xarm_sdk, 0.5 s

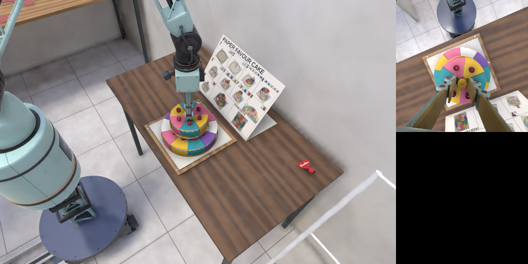R 629 -189 166, 0 0 -100, 51 86 0, 37. Base. Camera 265 -797 971, 33 49 -80, 83 -56 0
arm.set_servo_cartesian([628.9, -189.2, 166.4, 180.0, 0.0, 149.5])
arm.set_gripper_position(177)
base.move(0.0, 0.0, 0.0)

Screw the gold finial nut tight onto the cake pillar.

arm.set_servo_cartesian([628.8, -189.2, 166.5, 180.0, 0.0, 149.4])
arm.set_gripper_position(0)
base.move(-0.2, 0.0, 0.0)
